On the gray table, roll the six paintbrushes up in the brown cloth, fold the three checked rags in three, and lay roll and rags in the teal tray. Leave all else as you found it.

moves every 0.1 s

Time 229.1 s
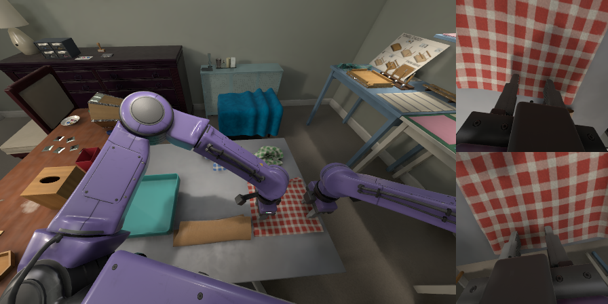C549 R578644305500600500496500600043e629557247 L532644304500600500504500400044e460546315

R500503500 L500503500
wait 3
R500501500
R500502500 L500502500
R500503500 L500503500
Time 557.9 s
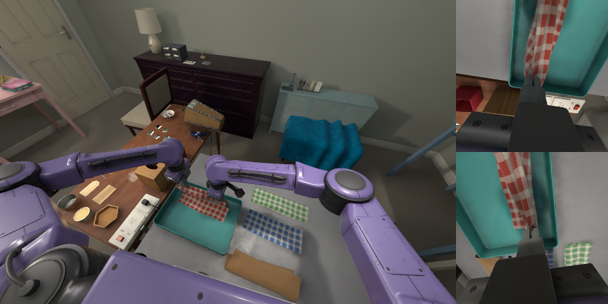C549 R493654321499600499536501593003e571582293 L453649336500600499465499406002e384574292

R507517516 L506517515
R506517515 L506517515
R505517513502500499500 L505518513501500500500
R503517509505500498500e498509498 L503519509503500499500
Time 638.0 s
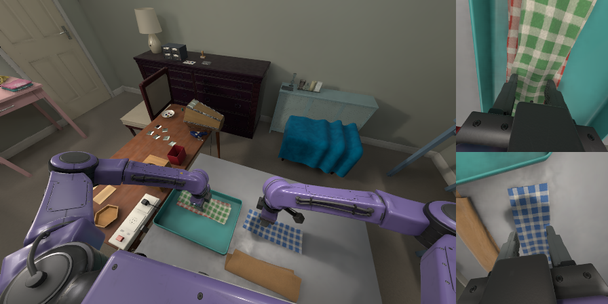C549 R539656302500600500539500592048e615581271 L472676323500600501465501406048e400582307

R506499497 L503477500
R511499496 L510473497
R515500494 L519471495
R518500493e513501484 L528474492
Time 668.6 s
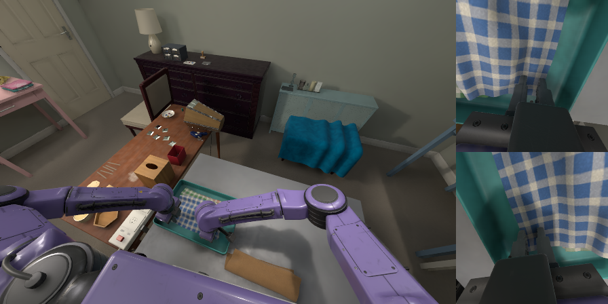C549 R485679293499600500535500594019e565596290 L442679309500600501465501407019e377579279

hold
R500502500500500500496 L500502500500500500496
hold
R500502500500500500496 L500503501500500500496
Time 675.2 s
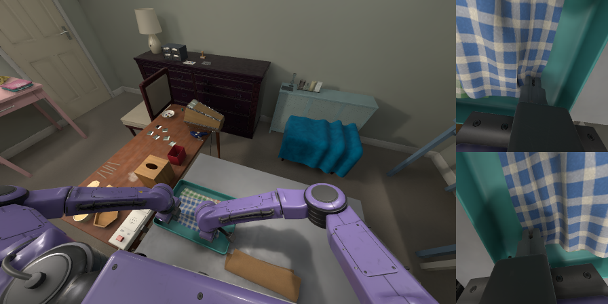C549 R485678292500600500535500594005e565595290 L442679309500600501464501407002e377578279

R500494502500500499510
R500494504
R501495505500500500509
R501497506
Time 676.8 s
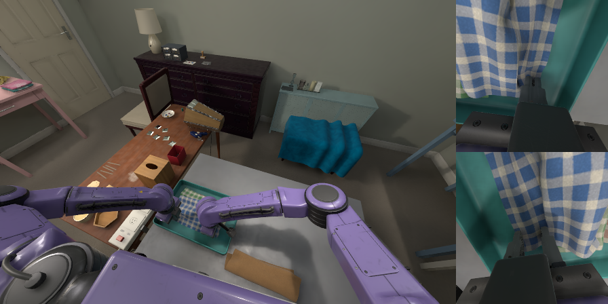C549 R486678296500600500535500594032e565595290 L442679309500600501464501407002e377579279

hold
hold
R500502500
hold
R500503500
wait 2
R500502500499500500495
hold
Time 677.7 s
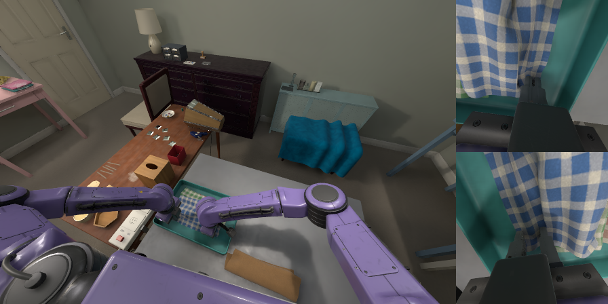C549 R486678296501600500535499594027e565595290 L442679309500600501464501407002e377579280

hold
R500503500
R500503500500500500496
hold
R499503500499500500496
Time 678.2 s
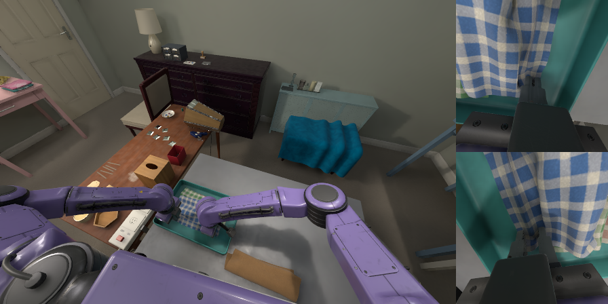C549 R486678296501600501535499594023e564595290 L442679309500600501464501407002e377579279

hold
R500502499499500501496
hold
R500503499499500501496
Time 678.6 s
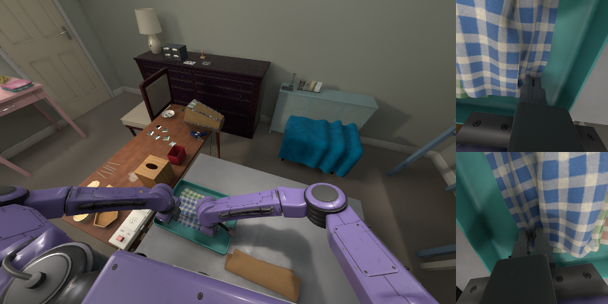C549 R486678296500600500535500594016e565595290 L442679309500600501464501407002e377579279

hold
R500503500499500500497
hold
R500502499500500500497
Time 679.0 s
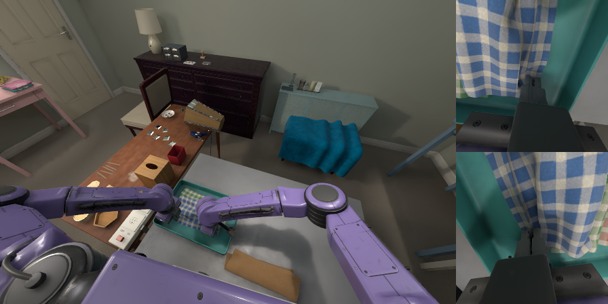C549 R486678297500600500535500594007e565595290 L442679309500600501464501407002e377579280

hold
hold
R500503500
hold
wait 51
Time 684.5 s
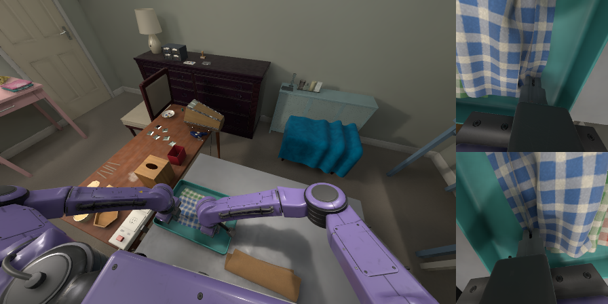C549 R486678296501600500535499594003e565595290 L442679309500600501464501407002e377579280

R500501500499500500497 L500500501500499500497
R500497500 L500497501
R500492501 L501492503
R501487502500500500504 L502486505500500500504
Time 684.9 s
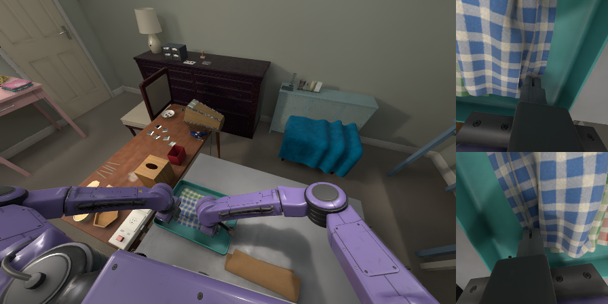C549 R486677296501600500535500594003e565594290 L442678309500600501465501406002e377578279

R502483504 L503481506
R503480505e507491502 L504478508
R503479505e507490502 L504476509
R503479506 L504476510
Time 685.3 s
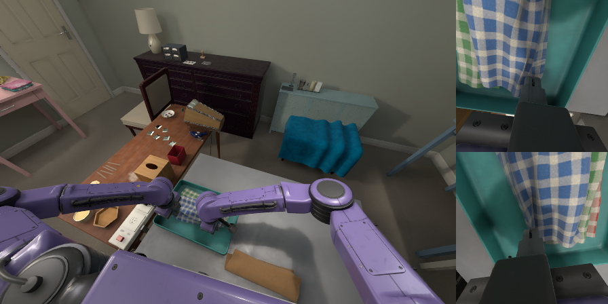C549 R487672298500600500535500594003e567591291 L443671311500600501465501406002e376577277

R503479507 L505476510499500500500
R503479507499500501500 L504476510
R504478507 L505476510
R504478508e506488502 L505476511
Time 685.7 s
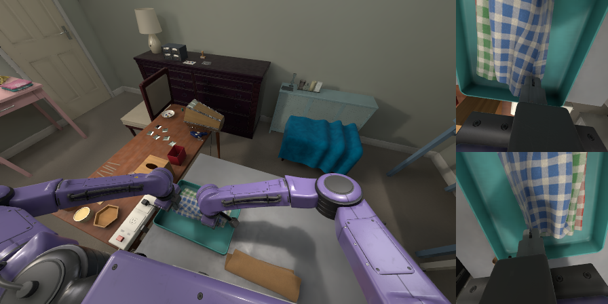C549 R488664300500600500535500594003e569586292 L444663314500600500465500406002e376576277

R505478510e507490501 L505477512
R504478510e505490501 L505477512
R504477511e505488501 L505477512
R504478511e505488501 L505477513
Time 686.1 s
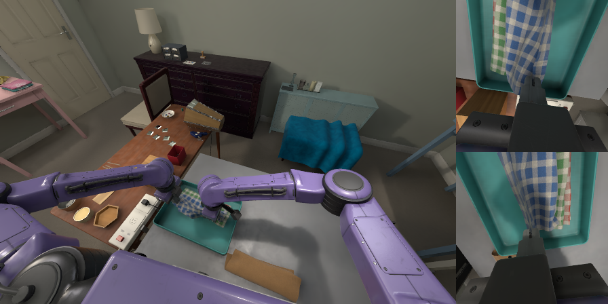C549 R490656304500600499535501594003e571582293 L446654319500600500465500406002e377574279

R505478512e504488501 L505477513
R505478512e503487501 L505477513
R505478512e505488500 L505478512
R505478512e503488500 L505478513e504496506
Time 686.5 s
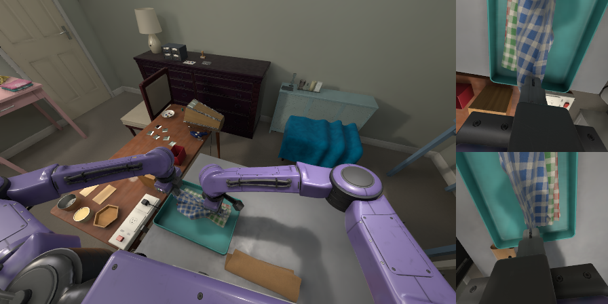C549 R491648308500600499535501594003e573578293 L448646323500600500465500406002e378573281

R504478511e503489500 L505478513e504497507
R504478512e503488500 L505478513e504497507
R504477512e503488500 L505477513
R505477512e503488500 L505477513e504494507
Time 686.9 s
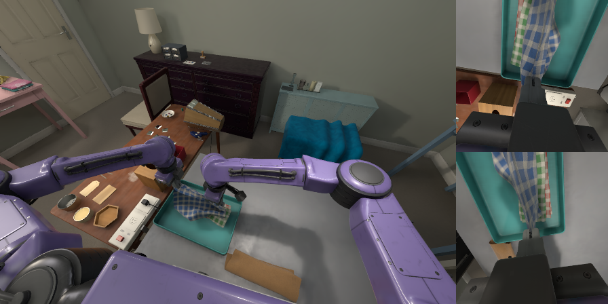C549 R493640312500600499535501594003e574573293 L450638328500600500465500406002e379571284

R505477512e502488500 L505477513e505492508
R505477512e502489499 L505477512e504493508
R505476513 L505476512
R505478512 L505477513
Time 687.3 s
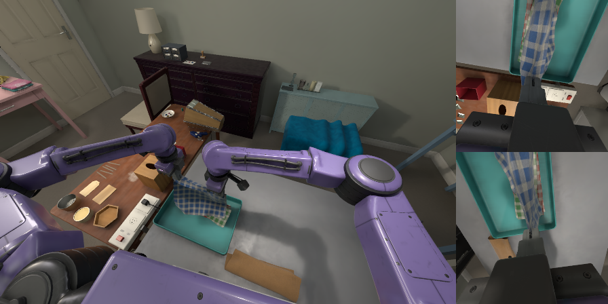C549 R494631316500600499535501594003e575569293 L451629332500600500465500406002e381568287

R505478512 L505477513
R505477512 L505477513
R505477513e500490499 L505477512
R505477513e500491499 L505478512
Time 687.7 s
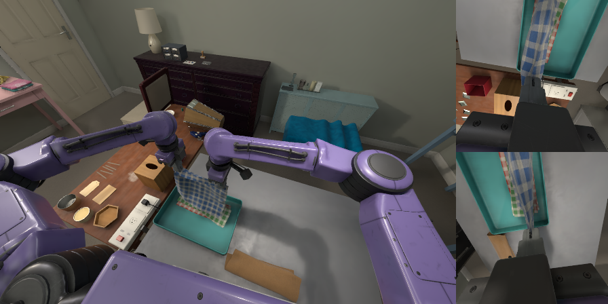C549 R496623321500600499535501594003e575564292 L453621337500600500465500406002e383565290

R504480511e500492499 L505480511
R504482509e500492499 L504483510
R503487507 L503486507
R502490505 L502490505
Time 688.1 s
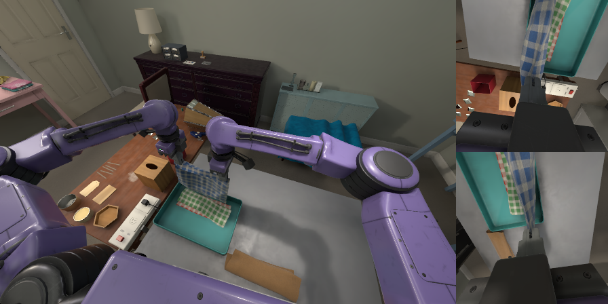C549 R497617324500600499535501594003e575562292 L454615341500600500465500406002e386563292

R501494503 L501494503
hold
hold
hold
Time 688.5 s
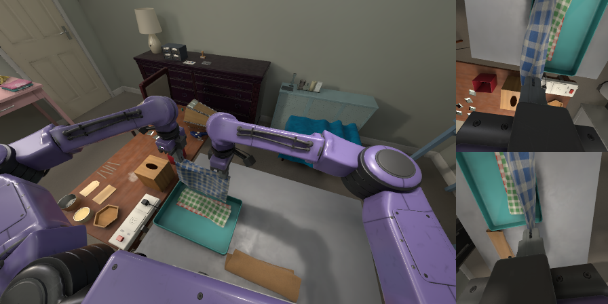C549 R498616325500600499535501594003e575561292 L455613341500600500465500406002e386562293

hold
hold
hold
R500500500
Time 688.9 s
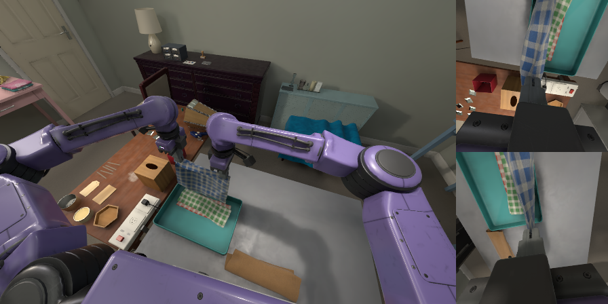C549 R498616325500600499535501594003e575561292 L455613341500600500465500406002e386562293

hold
hold
hold
hold
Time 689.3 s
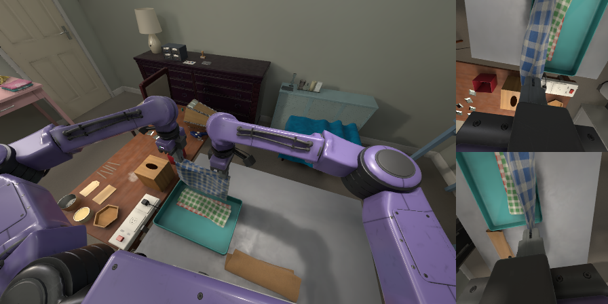C549 R498616325500600499535501594003e575561292 L455613341500600500465500406002e386562293

hold
hold
hold
hold
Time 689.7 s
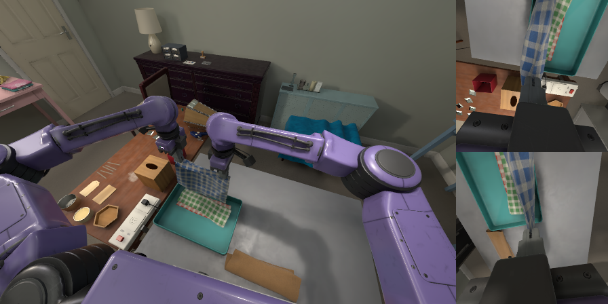C549 R498616325500600499535501594003e575561292 L455613341500600500465500406002e386562293

hold
hold
hold
hold
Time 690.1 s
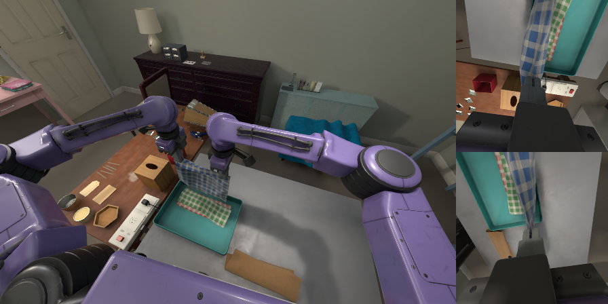C549 R498616325500600499535501594003e575561292 L455613341500600500465500406002e386562293

hold
hold
hold
hold
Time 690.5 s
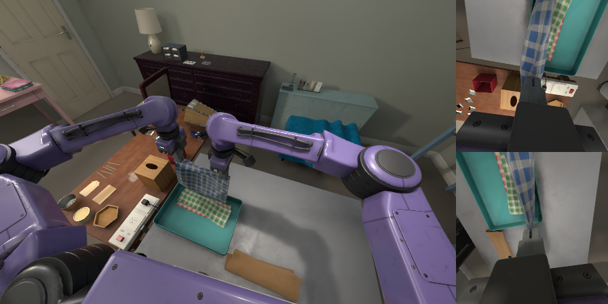C549 R498616325500600499535501594003e575561292 L455613341500600500465500406002e386562293

R501500501 L500501501
L501502501
R502501503 L502505502
R502501504 L502507503
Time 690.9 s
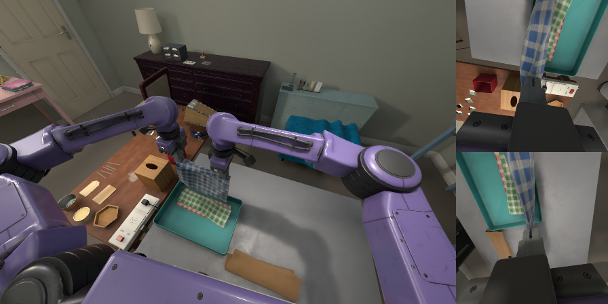C549 R498616326500600499535501594003e575561292 L455614342500600500465500406002e386562293

R503502505501500500500 L503509505
R503502506 L503510506
R503503505 L503511505501500500500
R503505504 L502512503
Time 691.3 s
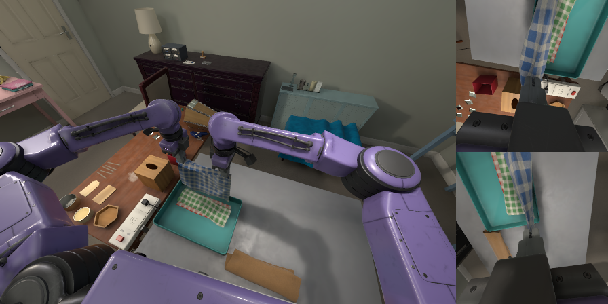C549 R499617328500600500535500594003e575562292 L456618344500600500465500406002e387563295

R501506499 L500511498
R498507494 L499509494
R497508490 L497508491
R496508489e499504501 L496507490
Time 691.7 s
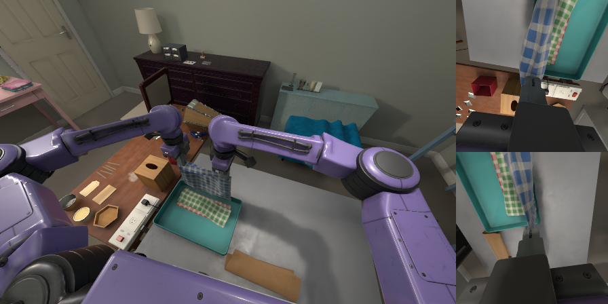C549 R498619326500600500535500594003e575563292 L455621342500600500465500406002e387564294

R496508489e500507501 L496508489
R496508490 L496508490
R497509490 L497509490
R497509491 L497509490
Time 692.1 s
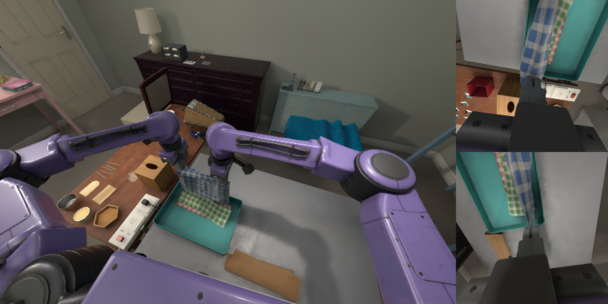C549 R497622323500600500535500594003e576565292 L454624339500600501465501406002e385565292

R497509491 L497509490
R496509490 L496509490
R496509490 L496509491
R496509490 L496509491
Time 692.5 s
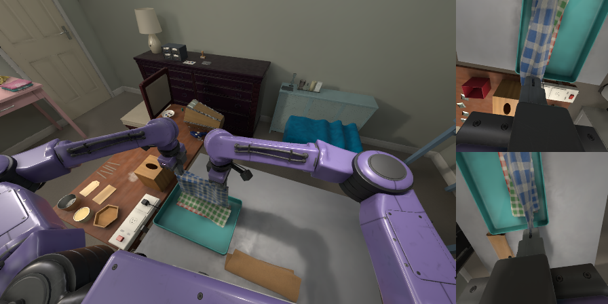C549 R496625320500600500535500594003e575565292 L453627335500600500465500406002e383567289

R497509490 L497509491
R497509491 L497509490
R497509491 L497509490
R497509490 L497509490
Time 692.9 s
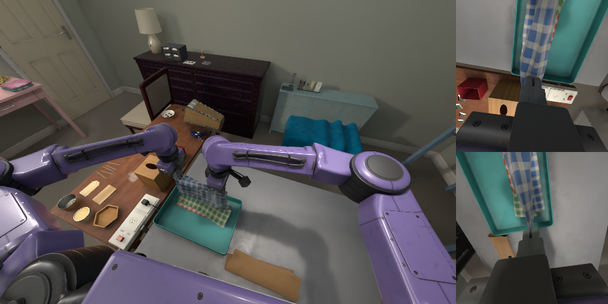C549 R495628316500600500535500594003e575566292 L452631332500600501465501406002e381568287

R497509490e498507501 L496509490
R496509490 L496509491
R496509491 L497509491
R497510491 L497509491
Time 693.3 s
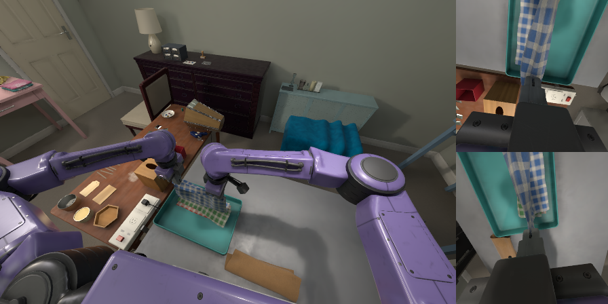C549 R494631313500600500535500594003e575569293 L451634329500600500465500406002e380570284

R497510491 L497510491
R497509491 L496510491
R496509491 L496510491
R496509490 L497509490
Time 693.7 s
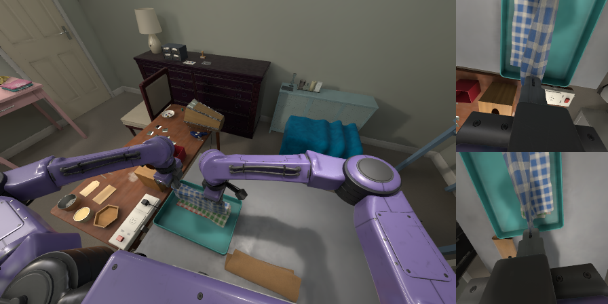C549 R492635310500600500535500594003e574570293 L449638326500600500465500406002e378571282

R497509490 L497509490
R497509491e497507501 L497509491
R497508492 L497508492
R497507493 L498507493
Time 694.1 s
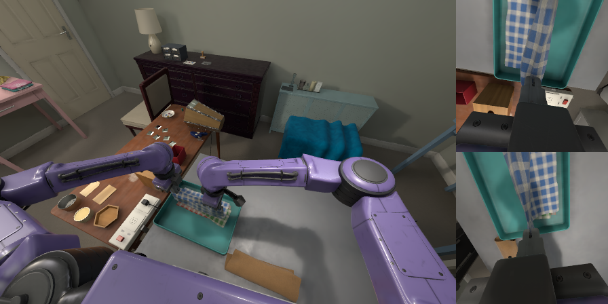C549 R491639307500600500535500594003e573572293 L448641323500600500465500406002e377572280

R499506495 L498505495
R499504496 L498504496
hold
hold
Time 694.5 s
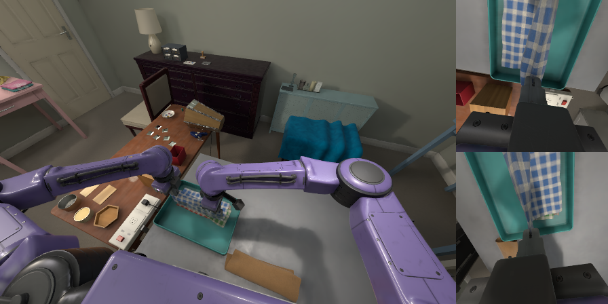C549 R491641305500600500535500594003e573573293 L447643321500600500465500406002e377573278

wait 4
R501500501 L501500501
R501500503 L502501503
R502501505500500499500 L503501505
R503501507 L503502507
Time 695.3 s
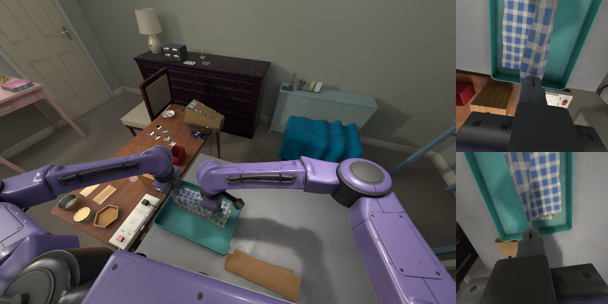C549 R491641306500600500535500594003e573573293 L448643322500600500465500406002e377572279

R504502509 L504503509e504501510
R505503510 L504504510e505502511
R505505511 L505506511e506502512
R505507511 L504507511500500500500
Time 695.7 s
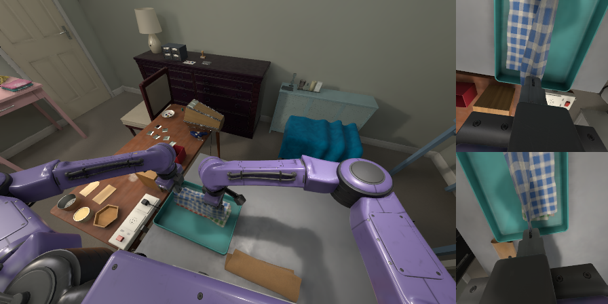C549 R492641309501600500535500594003e573573293 L449644325500600500465500406002e379572283

R504509510 L504509510
R503510509 L503509509
R503510509 L504510508
R503510509 L503510508
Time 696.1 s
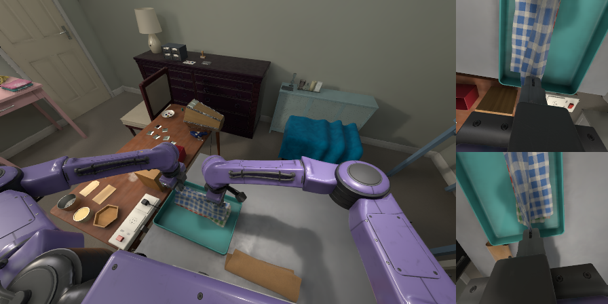C549 R493644313501600500535500594003e574575293 L450647329500600500465500406002e381572286

R504510509 L504510509
R504510508e502509499 L503510509
R504511508e501511499 L504510509
R503511508 L503510508
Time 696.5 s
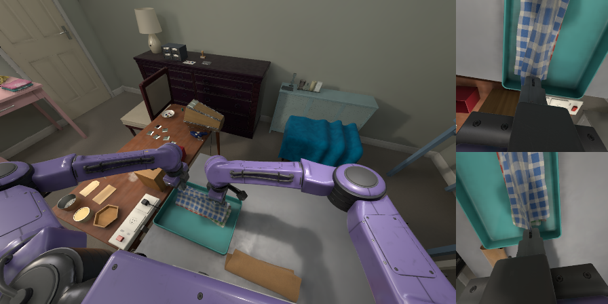C549 R495648316501600500535500594003e574578293 L452651332500600500465500406002e383572290

R503511508 L503510508
R503510508 L503510508
R503510508 L503510508
R503511508 L503510508
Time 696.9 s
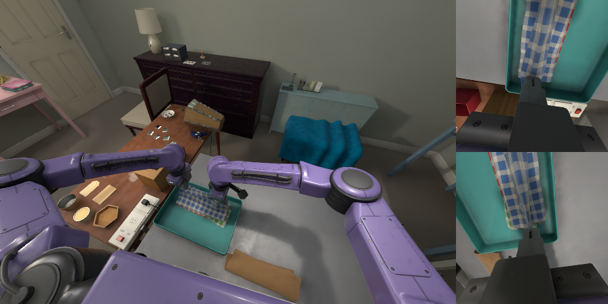C549 R496652319501600500535500594003e574581292 L453654335500600500465500406002e385573293

R503511508 L503511507
R504511508 L503511508e506505507
R503511507 L504510508e507506507
R503512507 L503510508
